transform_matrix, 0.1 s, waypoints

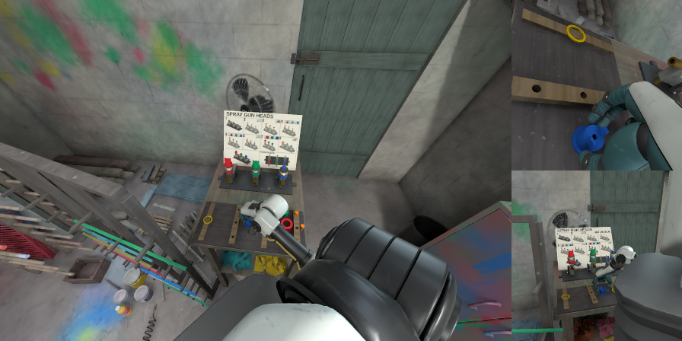R 360 -275 832, 0 0 -100, 97 23 0, 33, tips 15 23 124, 24 70 125, 6 71 126, -10 40 66, -21 39 60. Base. Head -40 45. Camera 53 -56 1538, 54 -45 -71, -64 -77 0
matrix: -0.229 0.973 -0.004 0.360 0.973 0.229 -0.003 -0.275 -0.002 -0.005 -1.000 0.832; gripper: 0.033; thumb: 0.015 0.023 0.124; index: 0.024 0.070 0.125; middle: 0.006 0.071 0.126; ring: -0.010 0.040 0.066; little: -0.021 0.039 0.060
base: 0.000 0.000 0.000
head: -0.693 0.790

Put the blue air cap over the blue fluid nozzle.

matrix: -0.235 0.972 -0.006 0.360 0.972 0.234 -0.004 -0.275 -0.003 -0.007 -1.000 0.833; gripper: 0.026; thumb: 0.015 0.028 0.124; index: 0.024 0.065 0.125; middle: 0.006 0.065 0.126; little: -0.021 0.039 0.058
head: -0.682 0.791
